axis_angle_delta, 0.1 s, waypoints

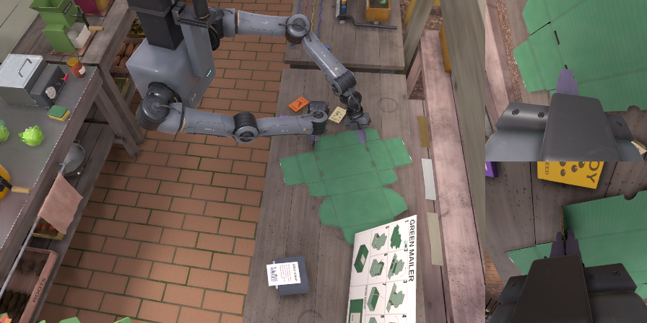R 529 118 55, -1 0 -100, 85 53 0, 7. L 733 174 76, 46 -24 -85, -88 0 -47, 0. Base. Camera 717 -830 1408, -28 46 -85, 92 39 -9

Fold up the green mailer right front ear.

right position: 1.5 -3.5 0.0; rotation: 0.37 -0.93 -0.01 0.8; gripper: 0.0
left position: 0.0 -0.1 0.0; gripper: 0.0
base: 0.0 0.0 0.0
